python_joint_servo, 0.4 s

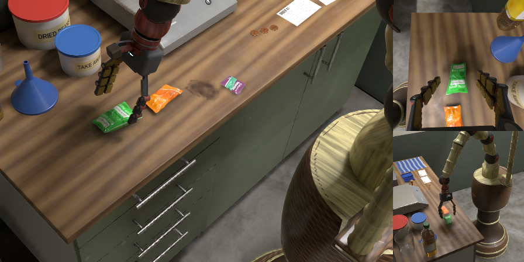R joints -16 24 24 99 46 28 66, 585 255 67, 10 38 -92, 99 -4 9, 97. Torso joints 249. Camera -90 768 1032, 40 -48 -78, -71 -70 6
arm.servo_j([-0.276, 0.416, 0.427, 1.732, 0.810, 0.483, 1.161])
arm.gripper.move(0.097)
torso.move(0.249)

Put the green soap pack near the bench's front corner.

arm.servo_j([-0.280, 0.451, 0.479, 1.700, 0.891, 0.445, 1.073])
arm.gripper.move(0.078)
